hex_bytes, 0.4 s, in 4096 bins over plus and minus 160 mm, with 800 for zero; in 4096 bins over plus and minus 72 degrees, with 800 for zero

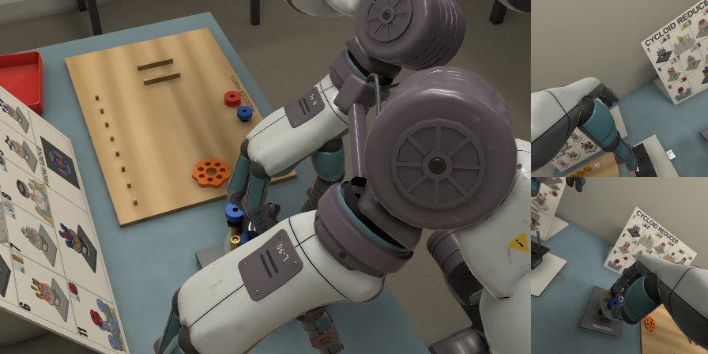R 30 586 518, -1 100 1, -98 -1 -22, 29, tips 22 33 154, 34 82 155, 9 83 154. L -11 491 268, 0 100 0, 93 0 37, 119, tips 22 14 152, 30 -130 154, 6 -130 154. Camera 1538, 1 72 70, 100 -1 0

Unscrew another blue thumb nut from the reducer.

7FE801810800800800C248008008008008008008008008008017FF800800800800000800800800800800800800800800
